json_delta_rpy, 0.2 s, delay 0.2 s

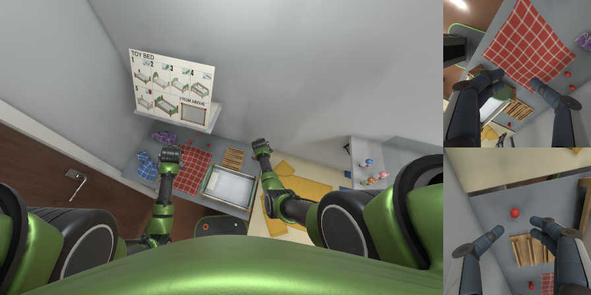R 555 -263 93, -1 1 -100, -89 46 1, 42, tips 0 -30 145, 12 29 146, -12 29 147. L 464 208 233, 0 0 -100, 98 21 0, 42, tips 0 30 145, 12 -29 147, -12 -29 147. Base. Camera 98 -4 1066, 47 -3 -88, -6 -100 0

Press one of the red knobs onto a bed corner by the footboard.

{"right": {"position": {"x": 0.3, "y": -0.5, "z": -0.6}}}
